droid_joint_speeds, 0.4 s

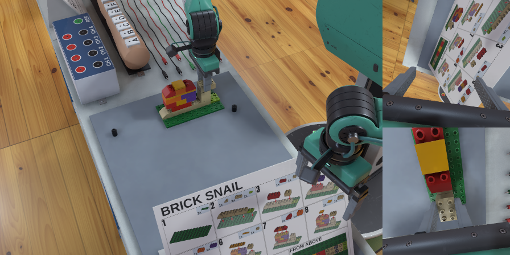R joints 105 55 -113 122 -88 77 -103, 478 -249 98, -1 0 -100, -21 -98 0, 31. L joints 112 49 -96 94 105 -100 45, 602 297 298, 1 0 -100, 0 -100 0, 110. Torso joints 533. Base. Camera 1057 545 1020, -36 -55 -75, -81 58 -3

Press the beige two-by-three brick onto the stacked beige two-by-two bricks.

[-0.03, 0.00, -0.01, 0.00, -0.03, -0.02, 0.00, 0.81, 0.00, -0.01, 0.00, -0.01, 0.00, 0.00, 0.00, 0.00, -0.001, 0.000, 0.000, 0.000]
